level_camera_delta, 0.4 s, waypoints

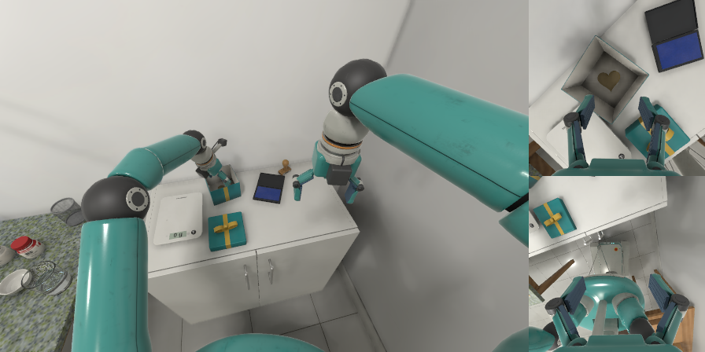R 125 348 278, 0 100 0, 100 0 -7, 96. L -175 575 556, 13 95 30, 85 4 -52, 71. Camera 700, 0 71 70, 100 0 0

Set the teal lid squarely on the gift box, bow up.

R500500500500500500500 L508521365504556511500
